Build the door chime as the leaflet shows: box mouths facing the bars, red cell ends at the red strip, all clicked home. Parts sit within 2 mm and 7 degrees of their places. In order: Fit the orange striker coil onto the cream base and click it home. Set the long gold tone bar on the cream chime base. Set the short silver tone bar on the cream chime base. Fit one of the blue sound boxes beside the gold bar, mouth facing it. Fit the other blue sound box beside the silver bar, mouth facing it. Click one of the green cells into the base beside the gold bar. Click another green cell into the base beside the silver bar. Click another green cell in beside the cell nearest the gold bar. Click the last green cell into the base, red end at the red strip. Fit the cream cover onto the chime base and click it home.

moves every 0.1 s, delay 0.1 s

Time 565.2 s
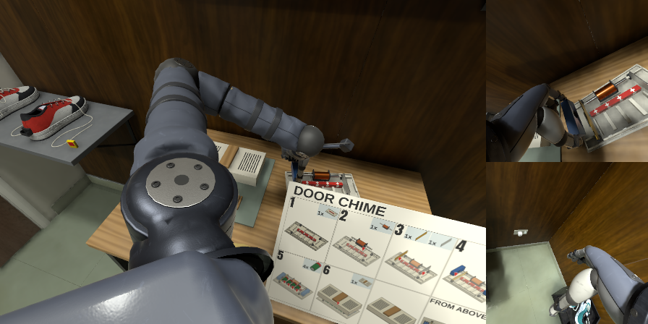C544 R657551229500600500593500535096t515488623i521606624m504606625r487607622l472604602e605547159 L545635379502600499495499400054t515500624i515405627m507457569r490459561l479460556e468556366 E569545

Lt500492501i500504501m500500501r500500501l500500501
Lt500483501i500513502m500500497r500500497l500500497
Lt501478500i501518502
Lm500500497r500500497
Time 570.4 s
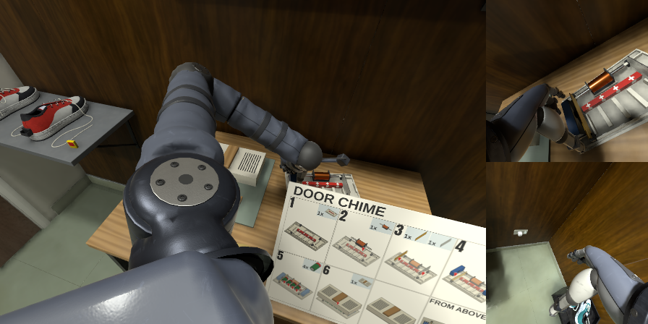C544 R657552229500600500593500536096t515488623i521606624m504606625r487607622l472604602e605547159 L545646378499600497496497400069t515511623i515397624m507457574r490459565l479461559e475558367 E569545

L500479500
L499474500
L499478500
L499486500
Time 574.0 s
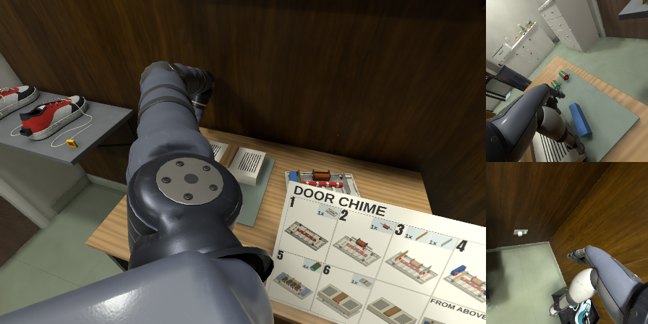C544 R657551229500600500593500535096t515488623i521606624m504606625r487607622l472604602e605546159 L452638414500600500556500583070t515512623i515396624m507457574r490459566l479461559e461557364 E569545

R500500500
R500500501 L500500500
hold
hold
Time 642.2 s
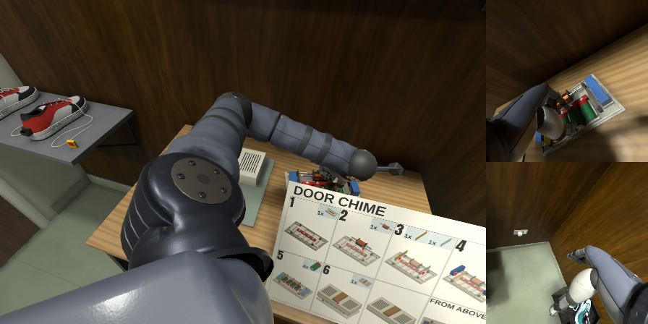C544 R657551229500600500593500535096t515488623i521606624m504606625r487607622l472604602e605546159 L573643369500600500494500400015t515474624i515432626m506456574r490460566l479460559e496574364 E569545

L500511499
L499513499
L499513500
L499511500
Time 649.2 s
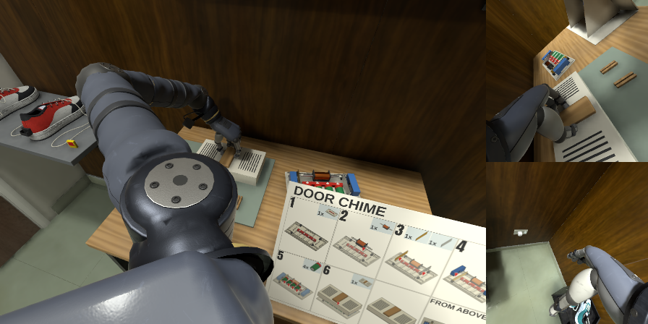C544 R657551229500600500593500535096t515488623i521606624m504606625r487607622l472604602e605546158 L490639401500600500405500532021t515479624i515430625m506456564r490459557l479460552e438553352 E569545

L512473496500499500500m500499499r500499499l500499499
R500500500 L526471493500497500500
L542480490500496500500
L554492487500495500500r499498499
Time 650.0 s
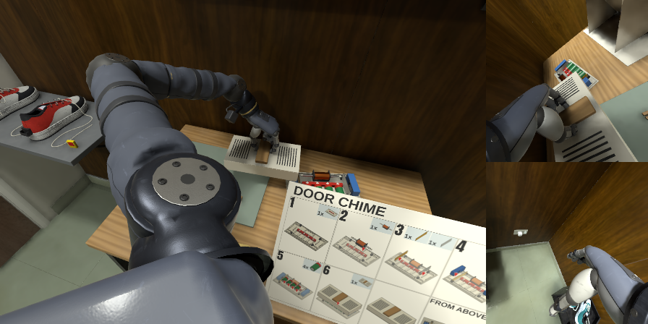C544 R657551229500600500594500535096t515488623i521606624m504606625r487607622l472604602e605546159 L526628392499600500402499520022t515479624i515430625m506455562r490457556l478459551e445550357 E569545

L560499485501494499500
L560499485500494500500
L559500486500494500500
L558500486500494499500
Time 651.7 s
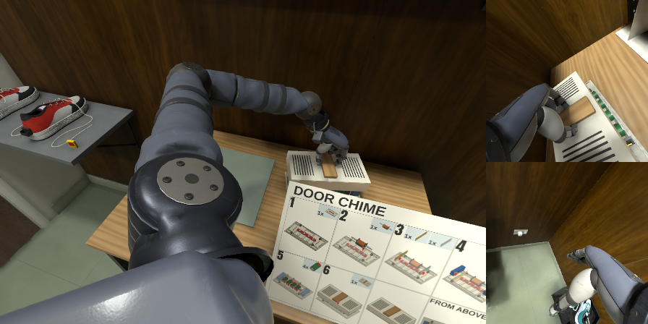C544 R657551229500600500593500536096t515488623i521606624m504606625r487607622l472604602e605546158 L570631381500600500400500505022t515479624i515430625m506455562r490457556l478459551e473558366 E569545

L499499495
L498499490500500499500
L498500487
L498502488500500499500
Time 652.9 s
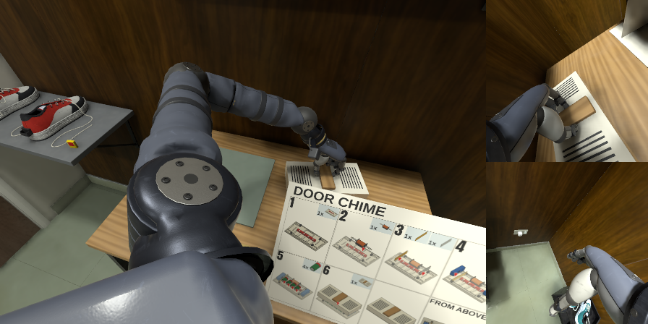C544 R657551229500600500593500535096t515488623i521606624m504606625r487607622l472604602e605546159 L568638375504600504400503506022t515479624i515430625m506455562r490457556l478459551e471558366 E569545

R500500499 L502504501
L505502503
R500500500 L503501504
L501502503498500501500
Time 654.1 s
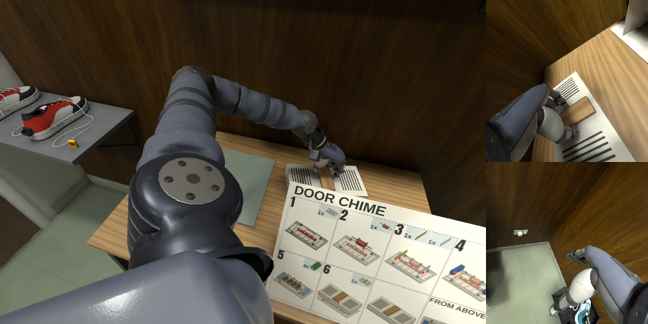C544 R657551229500600500593500535096t515488623i521606624m504606625r487607622l472604602e606547159 L571642377502600500400502505022t515480624i515431625m506455562r490457556l478459551e476560367 E569545

L499518500
L499517500
L499513500
L499508500
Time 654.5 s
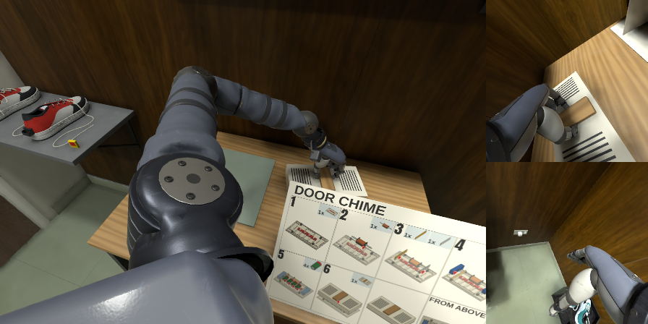C544 R657551229500600500593500535096t515488623i521606624m504606625r487607622l472604602e606547160 L571642378501600500400501505022t515481624i515432625m506455562r490457556l478459551e477560368 E569545

L499504500
L499501500
L499500500500500500500
R500499501 L499500500
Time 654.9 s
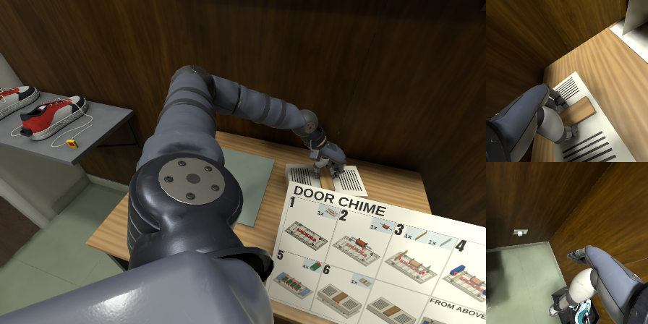C544 R657551229500600500593500535096t515488623i521606624m504606625r487607622l472604602e605546158 L570641377501600500400501505022t515480624i515431625m506455562r490457556l478459551e475560367 E569545

hold
hold
L499501500t501485497i502514496
L499502500t500495499i500505499
L499501500t500501500i500499500
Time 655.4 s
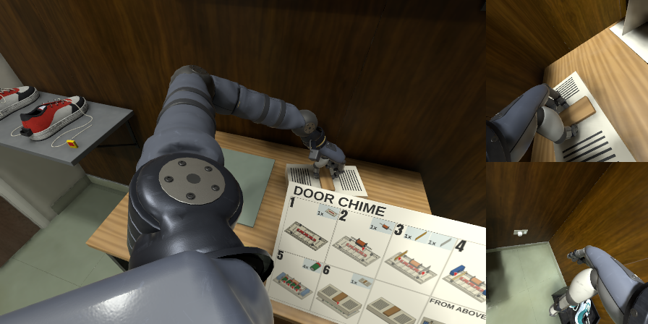C544 R657551229500600500593500535096t515488623i521606624m504606625r487607622l472604602e605546159 L570641377501600500400501505023t515480624i515430625m506455562r490457556l478459551e475560367 E569545

Lt500503500i500498500
L499500501t500504500i500498500
L499499500t500505500i500497500
L499498500t500505500i500493500m500501505r500502504l500500503
L499496500t500502500i500493500m500501506r500501503l500501503
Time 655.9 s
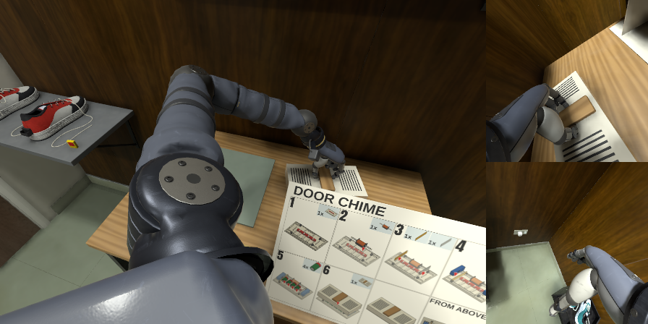C544 R657551229500600500593500535096t515488623i521606624m504606625r487607622l472604602e605546159 L569641377501600500400501505028t515484624i515426625m506455562r490457556l478459551e474560366 E569545

L499492500i500496500m500500506r500502506l501502506
R500500499 L500486500m500500506r500501504l501501503
L500477500m500500505r500500504l500500503
L501469500m500501504r500500502l500500502
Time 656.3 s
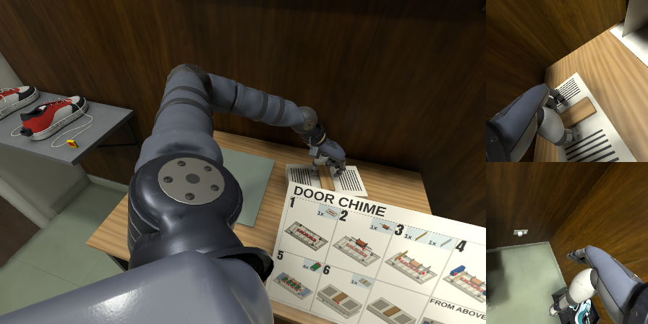C544 R657551229500600500594500535096t515488623i521606624m504606625r487607622l472604602e605546159 L569638377501600500400501505033t515486624i515420625m506456570r490459562l478460556e473559366 E569545

L500460500m500500502r500500502
L500455500r500500502
L500459499r500500502l501500501
L500467499
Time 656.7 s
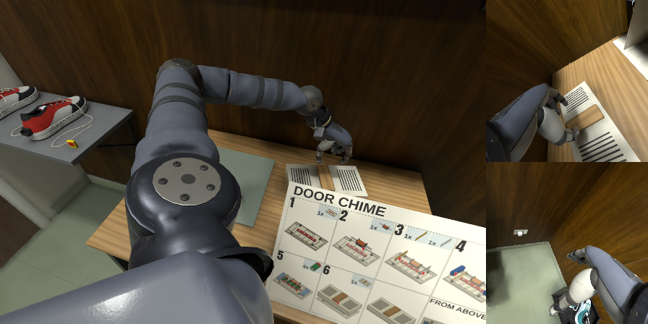C544 R657551229500600500593500535096t515488623i521606624m504606625r487607622l472604602e605546159 L569619377501600500400501505033t515486624i515420625m506456574r490459565l478460558e468555366 E569545

L500478500r500501501
L500487500
L500494500
R500500501
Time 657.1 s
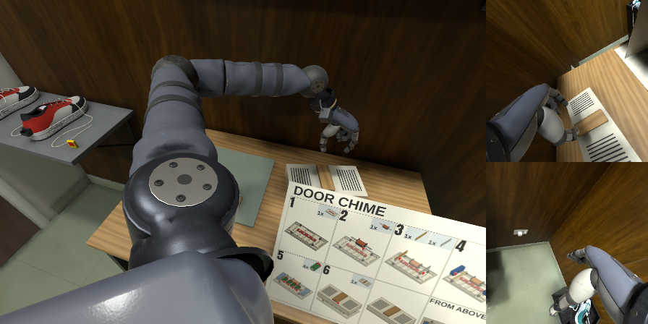C544 R657551229500600500593500535096t515488623i521606624m504606625r487607622l472604602e605546158 L569611376501600500400501505033t515486624i515420625m506456574r490460566l479460559e467554365 E569545

L499500500
L499500500
hold
hold
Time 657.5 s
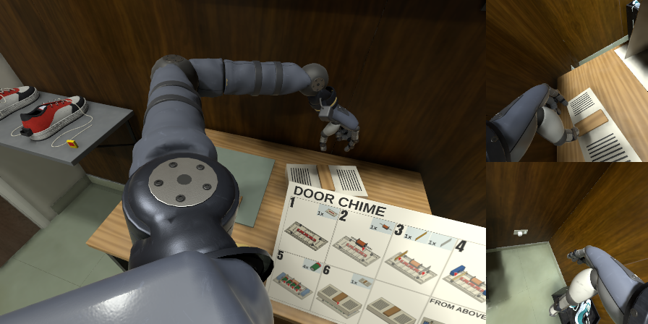C544 R657551229500600500594500535096t515488623i521606624m504606625r487607622l472604602e605546159 L569611377501600500400501505033t515486624i515420625m506456574r490460566l479460559e467554365 E569545

hold
hold
hold
hold
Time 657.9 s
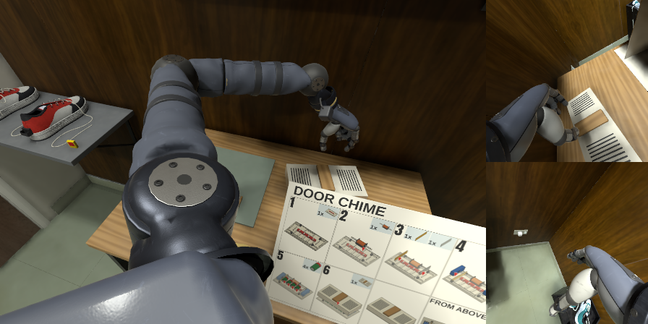C544 R657551229500600500593500535096t515488623i521606624m504606625r487607622l472604602e605546159 L569611377501600500400501505033t515486624i515420625m506456574r490460566l479460559e467554365 E569545

L500500500
hold
hold
hold
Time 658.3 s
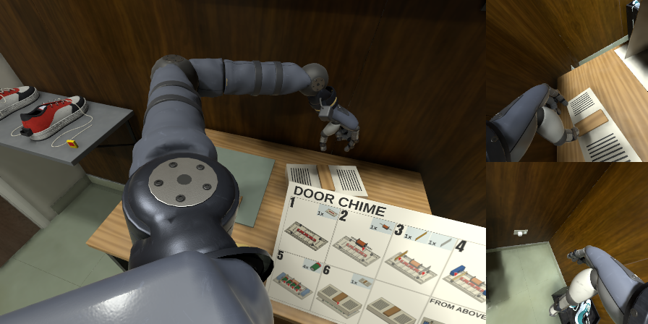C544 R657551229500600500593500535096t515488623i521606624m504606625r487607622l472604602e605546159 L569611377501600500400501505033t515486624i515420625m506456574r490460566l479460559e467554365 E569545

done
